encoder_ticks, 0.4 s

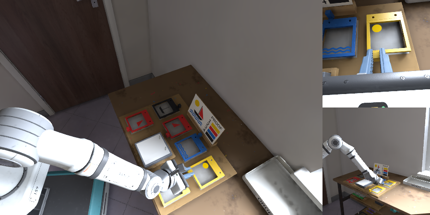R joints 8 49 97 -63 -27 39, 779 -5 811, 71 31 -63, 40 -92 0, 13. Torso joints 437. Base. Camera 657 -212 1548, 3 59 -81, 100 -5 0
2134,2609,3153,1336,1742,2493,13,437,0,0,2048

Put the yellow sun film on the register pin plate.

2121,2508,3248,1344,1751,2497,0,437,0,0,2048
